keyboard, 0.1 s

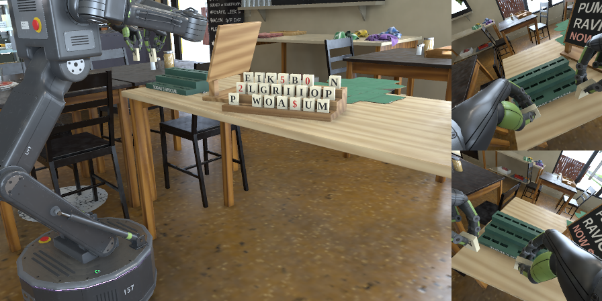R -310 152 1817, -22 94 25, 75 0 66, 7, tips 15 34 124, 24 55 126, 6 56 125, -10 43 56, -22 41 51. L -404 156 1924, 21 94 -26, -75 -1 -66, 7, tips 15 -37 124, 23 -59 125, 7 -58 125, -11 -43 56, -22 -42 51. Base. Camera 1127, -1 32 95, 100 4 0

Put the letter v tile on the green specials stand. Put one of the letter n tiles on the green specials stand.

R> d6 w18 j1 x7 L> d6 f2 w12 x7
